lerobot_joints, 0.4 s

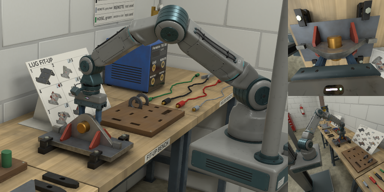R joints -55 51 -42 90 39 54 82, 559 270 913, 0 0 -100, 99 15 0, 57. Torso joints 549. Base. Camera -546 1505 1524, 55 -78 -29, -80 -59 6
{"j1.pos": -55.3, "j2.pos": 50.9, "j3.pos": -41.6, "j4.pos": 90.3, "j5.pos": 39.4, "j6.pos": 54.3, "j7.pos": 81.9, "grip.pos": 51, "t1.pos": 548.7, "forward.pos": 0.0, "left.pos": 0.0, "turn_left.pos": 0.0}

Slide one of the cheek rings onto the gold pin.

{"j1.pos": -53.4, "j2.pos": 49.5, "j3.pos": -43.0, "j4.pos": 92.3, "j5.pos": 39.7, "j6.pos": 54.5, "j7.pos": 77.8, "grip.pos": 54, "t1.pos": 549.3, "forward.pos": 0.0, "left.pos": 0.0, "turn_left.pos": 0.0}
